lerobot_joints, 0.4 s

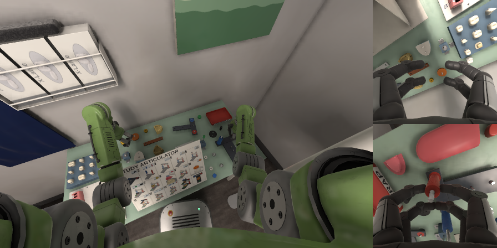R joints 22 9 31 49 34 -105 -167, 528 -376 872, 5 0 -100, -100 3 -5, 19, tips 19 -21 132, 18 15 131, -18 7 127, -18 -6 127. L joints 14 -10 54 70 116 152 -3, 476 297 1014, 0 0 -100, 26 97 0, 35, tips 18 25 131, 18 -26 130, -18 -26 130, -18 26 131. Torso joints 848. Base. Head -7 56. Camera 105 -9 1683, 56 -7 -83, -12 -99 0
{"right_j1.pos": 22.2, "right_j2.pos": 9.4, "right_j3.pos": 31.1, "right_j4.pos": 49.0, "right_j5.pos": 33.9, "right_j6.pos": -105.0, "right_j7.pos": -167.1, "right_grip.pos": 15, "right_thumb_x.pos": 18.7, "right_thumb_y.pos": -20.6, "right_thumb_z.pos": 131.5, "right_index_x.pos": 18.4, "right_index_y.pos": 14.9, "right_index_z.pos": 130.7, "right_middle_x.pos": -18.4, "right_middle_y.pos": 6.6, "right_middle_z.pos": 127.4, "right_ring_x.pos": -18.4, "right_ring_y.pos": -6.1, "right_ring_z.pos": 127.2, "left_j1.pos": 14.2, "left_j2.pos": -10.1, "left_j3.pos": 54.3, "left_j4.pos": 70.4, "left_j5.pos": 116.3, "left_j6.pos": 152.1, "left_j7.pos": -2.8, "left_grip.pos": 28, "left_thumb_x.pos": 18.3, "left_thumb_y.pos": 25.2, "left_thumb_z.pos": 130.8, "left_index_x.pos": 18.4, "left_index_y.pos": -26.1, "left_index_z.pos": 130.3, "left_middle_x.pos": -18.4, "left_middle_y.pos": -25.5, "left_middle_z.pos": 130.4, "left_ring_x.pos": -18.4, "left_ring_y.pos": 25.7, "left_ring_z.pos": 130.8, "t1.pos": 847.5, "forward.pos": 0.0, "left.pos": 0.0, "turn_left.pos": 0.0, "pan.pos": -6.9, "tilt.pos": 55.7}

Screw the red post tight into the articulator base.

{"right_j1.pos": 21.2, "right_j2.pos": 10.7, "right_j3.pos": 33.0, "right_j4.pos": 44.6, "right_j5.pos": 31.2, "right_j6.pos": -102.9, "right_j7.pos": -132.5, "right_grip.pos": 4, "right_thumb_x.pos": 18.2, "right_thumb_y.pos": -14.6, "right_thumb_z.pos": 128.6, "right_index_x.pos": 18.4, "right_index_y.pos": 6.8, "right_index_z.pos": 126.7, "right_middle_x.pos": -18.4, "right_middle_y.pos": 6.9, "right_middle_z.pos": 126.9, "right_ring_x.pos": -18.4, "right_ring_y.pos": -6.4, "right_ring_z.pos": 126.7, "left_j1.pos": 14.3, "left_j2.pos": -10.2, "left_j3.pos": 54.4, "left_j4.pos": 70.4, "left_j5.pos": 116.3, "left_j6.pos": 152.2, "left_j7.pos": -2.8, "left_grip.pos": 28, "left_thumb_x.pos": 18.2, "left_thumb_y.pos": 25.2, "left_thumb_z.pos": 130.8, "left_index_x.pos": 18.4, "left_index_y.pos": -26.0, "left_index_z.pos": 130.4, "left_middle_x.pos": -18.4, "left_middle_y.pos": -25.4, "left_middle_z.pos": 130.4, "left_ring_x.pos": -18.4, "left_ring_y.pos": 25.6, "left_ring_z.pos": 130.8, "t1.pos": 847.5, "forward.pos": 0.2, "left.pos": 0.1, "turn_left.pos": 0.0, "pan.pos": -6.8, "tilt.pos": 55.7}
